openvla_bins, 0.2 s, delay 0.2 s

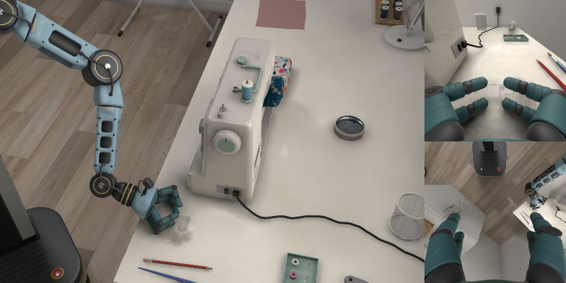R -484 -81 885, 2 72 70, 86 -37 36, 112, tips 19 -66 131, 19 66 131, -19 66 131, -19 -66 131. L -82 198 1311, 92 38 5, -24 68 -69, 21, tips 19 19 109, 19 -18 109, -19 -19 109, -19 18 109. Camera 1073, -2 -72 -70

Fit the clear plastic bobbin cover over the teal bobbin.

128 128 128 128 128 128 255 128 128 128 128 128 128 128 128 128 128 128 128 128 127 128 128 128 128 44 128 126 128 128 130 128 128 130 128 128 127 128
